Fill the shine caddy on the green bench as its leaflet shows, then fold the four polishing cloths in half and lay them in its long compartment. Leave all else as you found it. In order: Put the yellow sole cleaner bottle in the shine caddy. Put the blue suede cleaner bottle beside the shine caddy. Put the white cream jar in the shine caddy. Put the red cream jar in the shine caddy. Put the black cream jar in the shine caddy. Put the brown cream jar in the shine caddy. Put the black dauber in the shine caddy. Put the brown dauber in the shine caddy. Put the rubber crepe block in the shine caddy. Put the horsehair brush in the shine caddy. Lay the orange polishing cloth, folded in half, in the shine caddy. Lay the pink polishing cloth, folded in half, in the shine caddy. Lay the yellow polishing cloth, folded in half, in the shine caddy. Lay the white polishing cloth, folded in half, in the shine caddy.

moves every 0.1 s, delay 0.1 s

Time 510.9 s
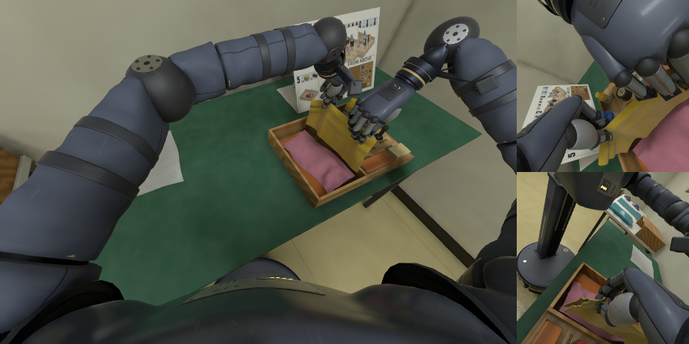C557 R568590333500600499410499456000t516544622i522557625m505554624r487552622l472553609e623566282 L552590367489597522410500457000t517460626i525448626m504452625r488453621l472451610e462544314 E497557

R502508501 L501508501
hold
R500501500 L500501500
hold
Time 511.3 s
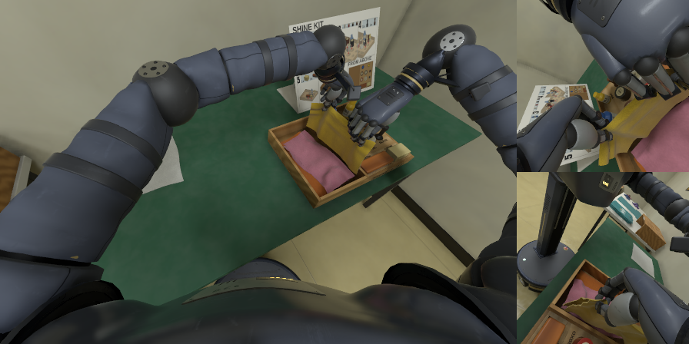C557 R569592333500600500410500457000t516544622i522557625m505554624r487552622l472553609e624566281 L552592368490597522410500457000t517460626i525448626m504452625r488453621l472451610e463545314 E497557

hold
hold
hold
R499499499 L499500499
R498499499 L498499499
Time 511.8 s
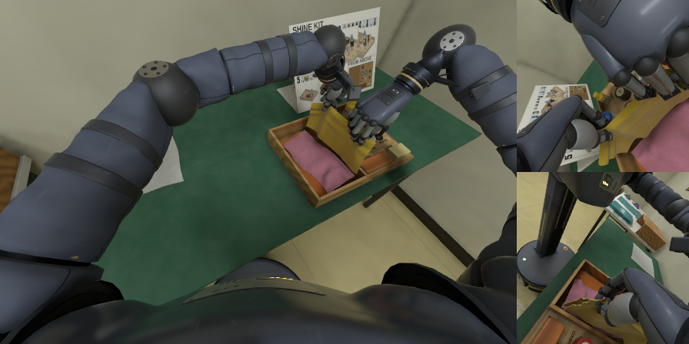C557 R569592333500600500410500457000t516544622i522557625m505554624r487552622l472553609e624566281 L552592368490597522410500457000t517460626i525448626m504452625r488453621l472451610e463545314 E497557

hold
hold
L500500500
hold
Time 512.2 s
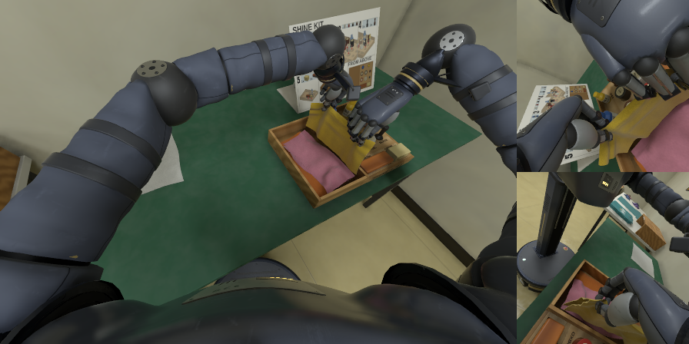C557 R568592333500600500410500457000t516544622i522557625m505554624r487552622l472553609e624566281 L552592368490597522410500457000t517460626i525448626m504452625r488453621l472451610e462545314 E497557

hold
hold
hold
R498503499 L498503499
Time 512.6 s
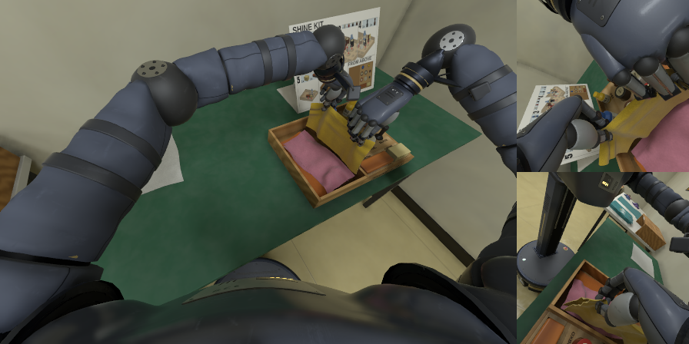C557 R568592333500600500410500457000t516544622i522557625m505554624r487552622l472553609e624566281 L552592368490597522410500457000t517460626i525448626m504452625r488453621l472451610e462545314 E497557

R496507498 L496507498
R495508497 L495508498e495500502
R495508497 L495508498
R494508497500500499500 L494508497500500499500
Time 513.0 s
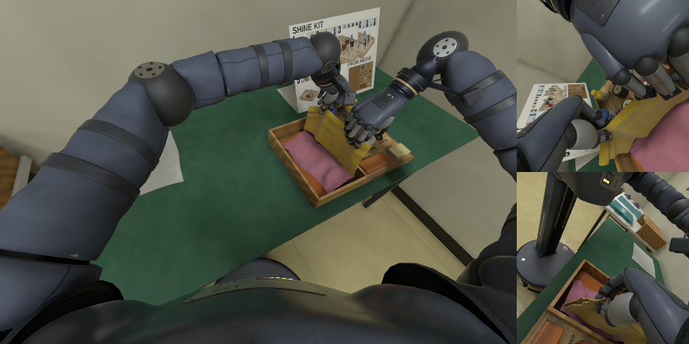C557 R567595332500600500410500457000t516544622i522557625m505554624r487552622l472553609e624568281 L550595367490597522410500457000t517460626i525448626m504452625r488453621l472451610e460546315 E497557

R493509496 L492509496501500499500
R491509496501500498500 L491509496501500498500
R491509495 L491509496501500497500
R491509496501500498500 L491509495
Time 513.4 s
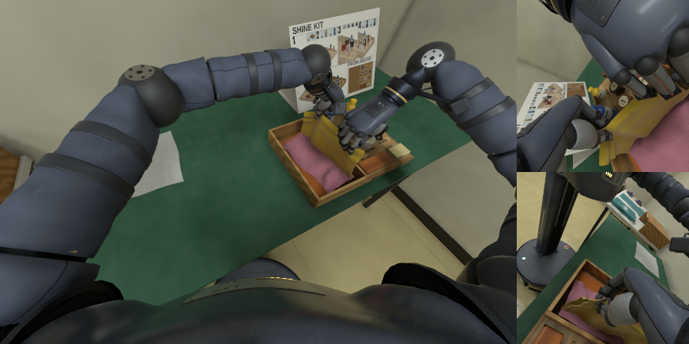C557 R564599331502600501410502457000t516544622i522557625m505554624r487552622l472553609e623569280 L547599365492597523410503457000t517460626i525448626m504452625r488453621l472451610e455548316 E497557

R491509496501500498500 L491509496501500498500e486508502
R491509496501500498500e500502500 L492509496e487512500
R491509496 L491509496500500499500e488513501
R492508496501500499500 L491508495500500499500e486509500
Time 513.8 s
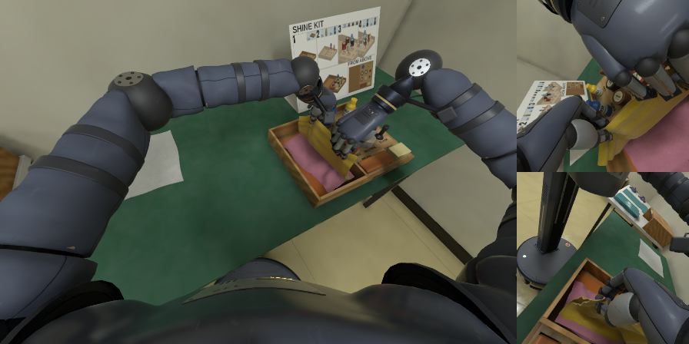C557 R560602329505600502410505457000t516544622i522557625m505554624r487552622l472553609e623570281 L544602364494597524410505457000t517460626i525448626m504452625r488453621l472451610e449551316 E497557

R492508495 L492508495501500499500
R495504497 L495504497
hold
L500500500
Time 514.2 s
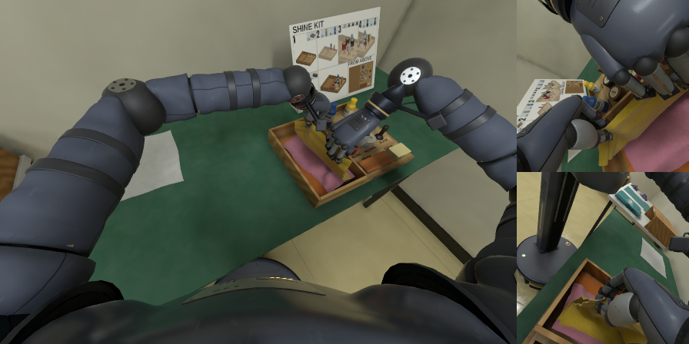C557 R558605328506600503410506457000t516544622i522557625m505554624r487552622l472553609e623571281 L541604362495597525410507457000t517460626i525448626m504452625r488453621l472451610e445554317 E497557

hold
L500500500
R499500499 L499501500
R495504498500500499500 L495504498499500499500
R491508496501500498500 L491507496499500498500
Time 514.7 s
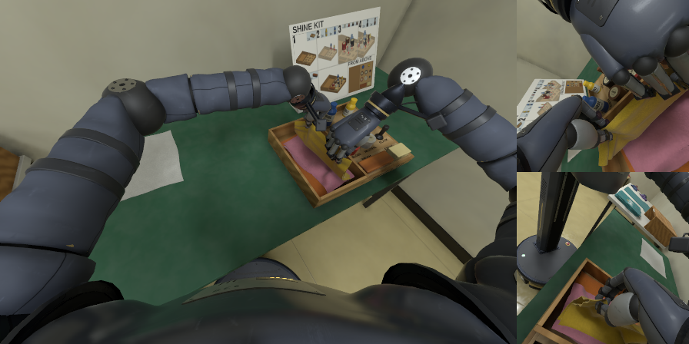C557 R557605327506600503410506457000t516544622i522557625m505554624r487552622l472553609e623571281 L541605362495597525410507457000t517460626i525448626m504452625r488453621l472451610e444554317 E497557

R489509495 L489509495499500497500
R490509495501500499500 L490509495
R490508495501500499500 L490508496500500498500
R491508495500500498500 L491508495499500498500
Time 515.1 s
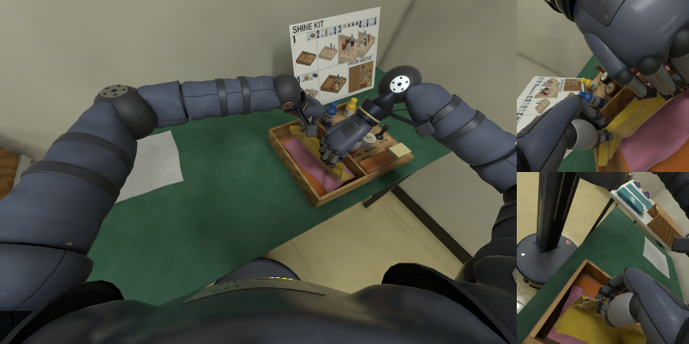C557 R553609326508600504410509457000t516544622i522557625m505554624r487552622l472553609e622573281 L537608360499597524410509457000t517460626i525448626m504452625r488453621l472451610e438557316 E497557

R491508495500500498500 L490508495499500498500
R490507495 L490507496499500498500
R491506495501500499500 L491506496499501498500
R492506496 L491506496499500498500
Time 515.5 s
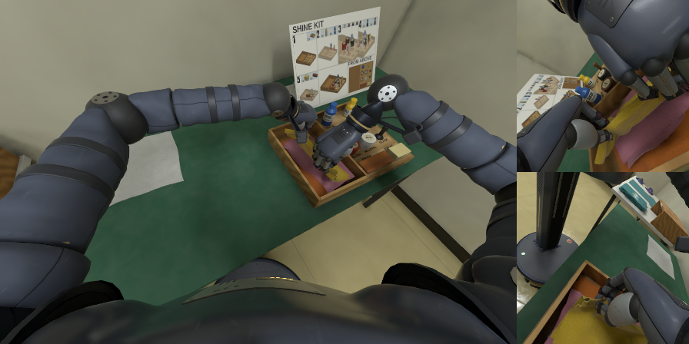C557 R550612324510599504410511457000t516544622i522557625m505554624r487552622l472553609e621574282 L533611358501597523411511457000t517460626i525448626m504452625r488453621l472451610e434559316 E497557

R492506496501500499500 L492506496499500498500
R491505496501500498500 L492506496499500498500
R492505496501500498500 L492505496500500498500
R492504496501500498500 L492505497501500498500
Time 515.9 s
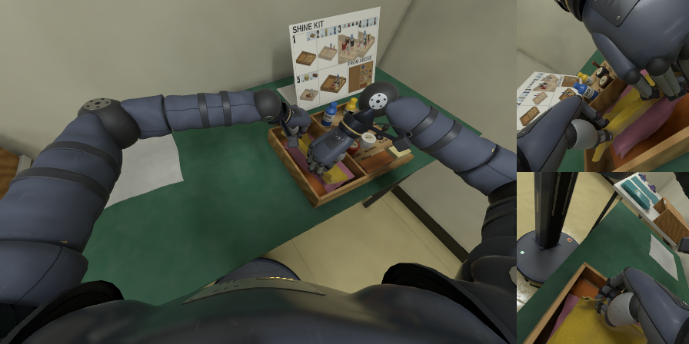C557 R546614322512599506411513457000t516544622i522557625m505554624r487552622l472553609e619575283 L530614357504598522411514457000t517460626i525448626m504452625r488453621l472451610e429562315 E497557

R493505496501500498500 L493505496501500498500
R493504497501500498500 L494504496501500498500
R496502498 L496502498
hold
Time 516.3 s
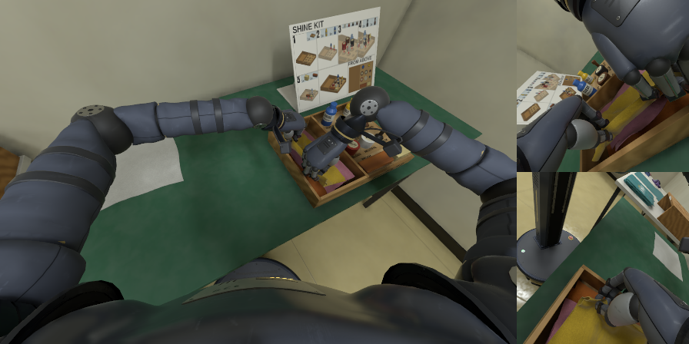C557 R543616321515599507411517457000t516544622i522557625m505554624r487552622l472553609e618577285 L526616355508597523411517457000t517460626i525448626m504452625r488453621l472451610e424565313 E497557

hold
hold
R500500500
Ri498490496 Li494516493
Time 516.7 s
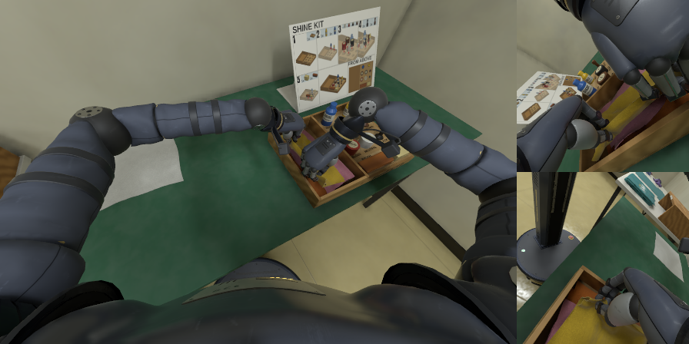C557 R543616321515599507411517457000t516544622i522557625m505554624r487552622l472553609e618577285 L526616355508597523411517457000t517460626i525448626m504452625r488453621l472451610e424565313 E497557

Rt500508497i499494498m500500499r500503500l500504500 Lt500482493i495510496m500500498r499495501l499496500
Rt499494501i499502500m499506501r500509500l500506500 Lt498499497i496497499m500490499r500492500l499490500
Rt499485502i500508500m499510501r501508499l500509500 Lt498511498i496490499m500484500r499481502l500484500
Rt499483502i500508500m500510501r501509499l500510500 Lt500513499i499484500m500484501r500486500
Rt500488501m500508501r500507500l500508500 Lt500513500i499488500r500491500l500492500
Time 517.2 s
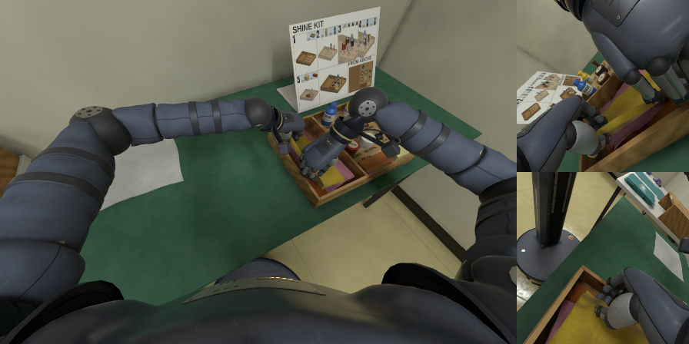C557 R543616321515599507411517457014t515532624i521563625m504560624r488561621l472563609e618577285 L526616355507597523411517457013t515467624i521439626m504438625r487437623l472436610e424565313 E497557

Rt500496500m500508502l500505500 Lt500505500i500495499m500497500r501497499l501496500
Rm500508502 Lt500501500i500501499
Rm500509502
hold
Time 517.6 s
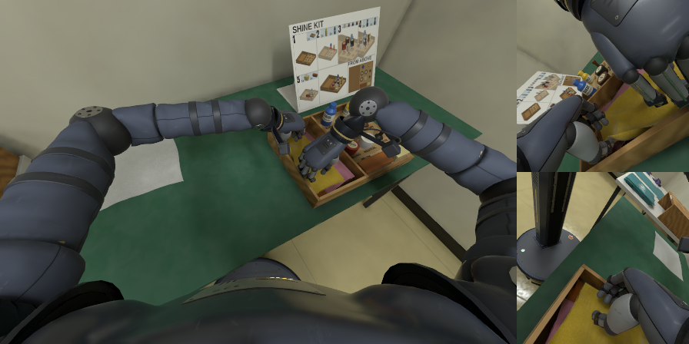C557 R543616321515599507411517458021t515528624i521565625m504563624r487566622l472568609e618577285 L526616355507597523411517457022t515472624i521434625m504434625r488434622l473432610e424565313 E497557

Rm500508502
Rm500508502
hold
Rm500507502
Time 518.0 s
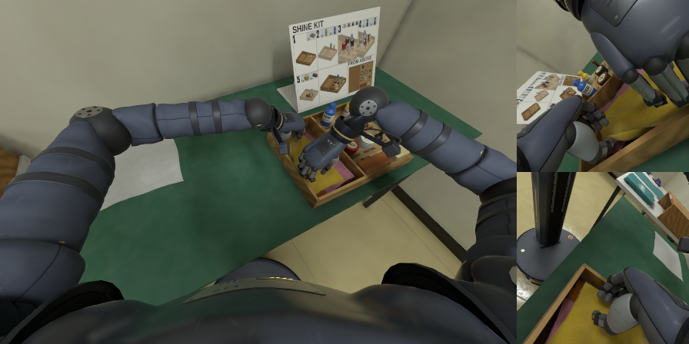C557 R543616321515599507411517458022t515528624i521565625m504566625r487566622l472568609e618577285 L526616355507597523411517457022t515472624i521435625m504434625r488434622l473432610e424565313 E497557

hold
hold
hold
Rm500505501
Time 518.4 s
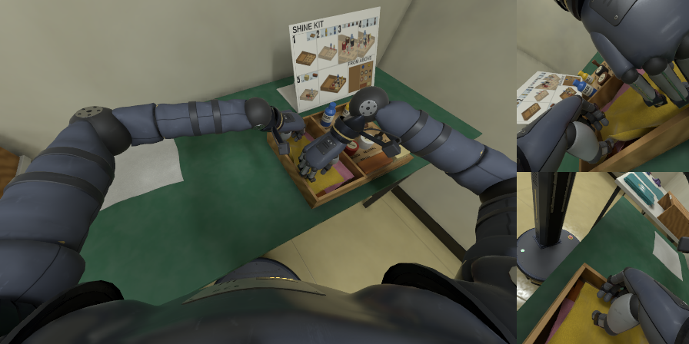C557 R543616321515599507411517458023t515528624i521565625m504567626r487566622l472568609e618577285 L526616355507597523411517457022t515472624i521435625m504434625r488434622l473432610e424565313 E497557

Rm500504501
hold
R498498498m500503501 L499497499
R498495498 L498494499
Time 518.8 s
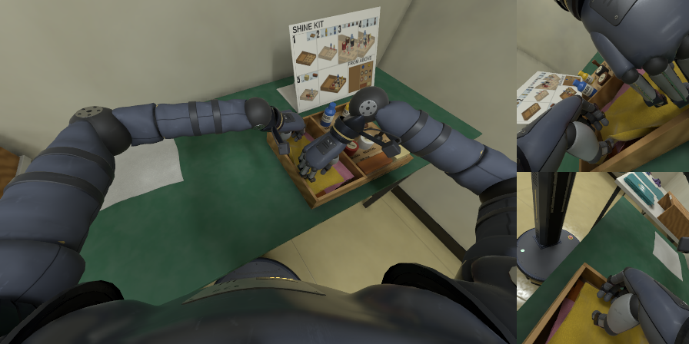C557 R543616321515599507411517458024t515528624i521565625m504568626r487566622l472568609e618577285 L526616355507597523411517457022t515472624i521435625m504434625r488434622l473432610e424565313 E497557

R497492498499499501500m500502500 L497491499499500500500
R496489498m501500500 L497489499498501500500
R496487499499500502500m500498499 L497486499497501501500e499484502
R497485498499500502500m500496499 L496484499496500501500
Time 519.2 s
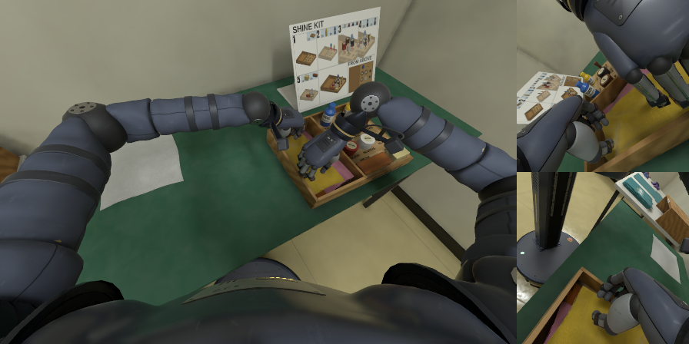C557 R542612320514599506411515457024t515528624i521565625m504569626r487566622l472568609e617576286 L525612355508597521411516457022t515472624i521435625m504434625r488434622l473432610e423563313 E497557

R496482498498500503500 L495482498494500502500
R495480497498500505500 L494480498492501502500
R494477497498500506500 L494477499490501502500
R494475497497500506500 L493476498489500502500
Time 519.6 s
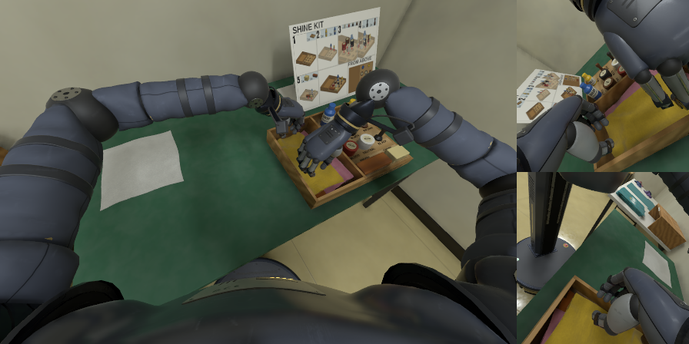C557 R540605319508600504410509457022t515528624i521565625m504566625r487566622l472568609e617575287 L523605354505599511410509457022t515472624i521435625m504434625r488434622l473432610e422556314 E497557

R495482498497500504500 L495481498492501502500
R498493499 L497492499496501501500
hold
R500500500
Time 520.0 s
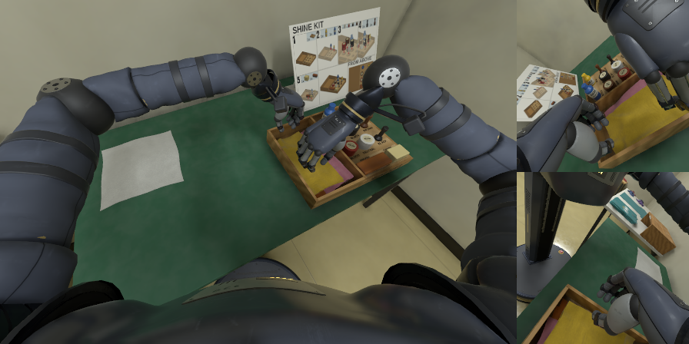C557 R538599318503600501410503456022t515528624i521565625m504566625r487566622l472568609e617574288 L521599353503600502410503457022t515472624i521435625m504434625r488434622l473432610e423552314 E497557

hold
B500500507
L500500500 B500500522
B500500540
B500500554
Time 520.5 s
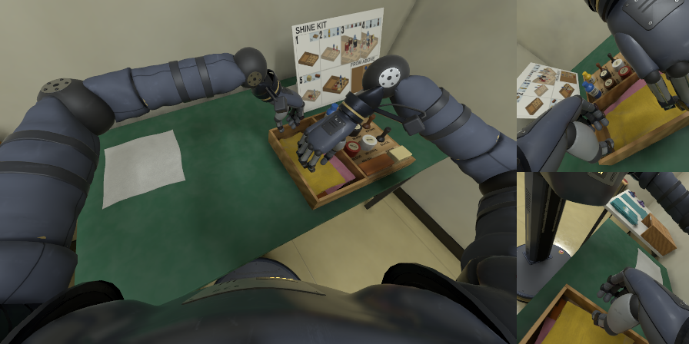C557 R538599318503600501410503456022t515528624i521565625m504566625r487566622l472568609e615574290 L521599353503600502410503457022t515472624i521435625m504434625r488434622l473432610e420552313 E497557

R497500500 L497500500 B500500561
R498500500 B500500559
B500500548
B500500532
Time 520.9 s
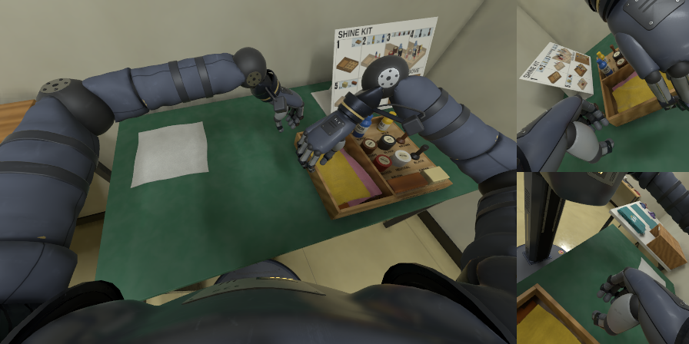C557 R538599318503600501410503456022t515528624i521565625m504566625r487566622l472568609e616574290 L521599353503600502410504457022t515472624i521435625m504434625r488434622l473432610e421552313 E497557

R502500499 B500500514
R503500499 L503499500
hold
L501500500
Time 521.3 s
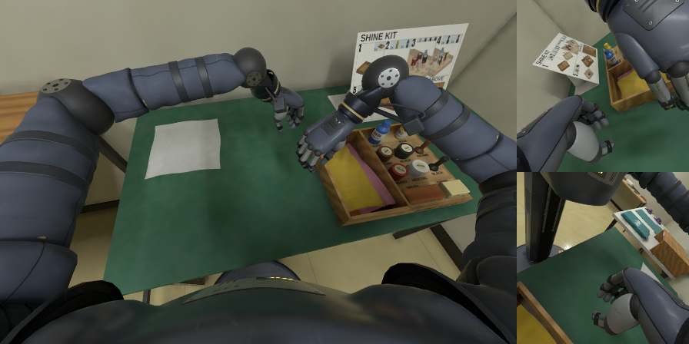C557 R538599318503600501410503456022t515528624i521565625m504566625r487566622l472568609e617574288 L521599353503600502410504457022t515472624i521435625m504434625r488434622l473432610e423552315 E497557

hold
hold
hold
R500500500
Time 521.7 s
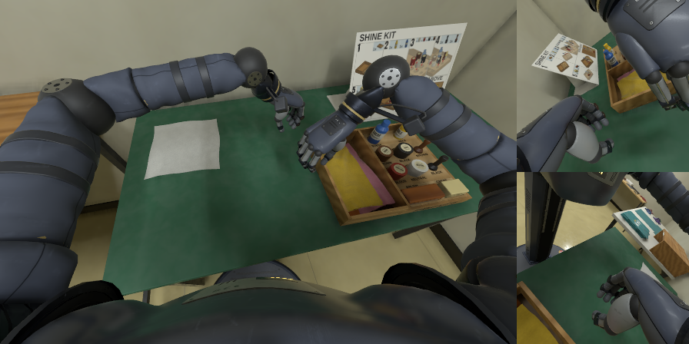C557 R538599318503600501410503456022t515528624i521565625m504566625r487566622l472568609e617574288 L521599353503600502410503457022t515472624i521435625m504434625r488434622l473432610e423552314 E497557

hold
hold
R485501503500501500500t500495500i500505500m500505500r500505500l500505500 L487501504500501500500t500505500i500495500m500495500r500495500l500495500
R471503506500503501500t500487500i500513500m500513500r500512500l500513500 L474503508500503501500t500513500i500487500m500487500r500488500l500487500
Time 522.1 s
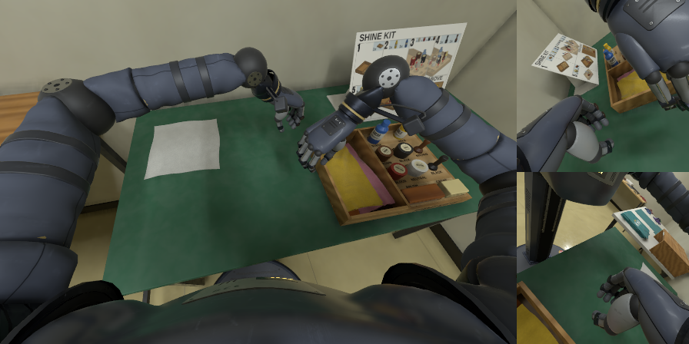C557 R537599318503600501410503457023t515528624i521566625m504566625r487566622l472568609e617574288 L521599353503600502410503457022t515472624i521434625m504434625r488434622l473432610e423552315 E497557

R463504508500504501500t500481500i500518500m500518500r500515500l500516500 L467504510499504501500t500519500i500482500m500482500r500485500l500484500
R464504509500504500500r500514500l501511500 L467504510499503501500r500486500
R466504508500503500500t500492500 L469504510500503501500t500508500l500494500
R467504507500503501500l500504500 L470505510500503501500l500496499
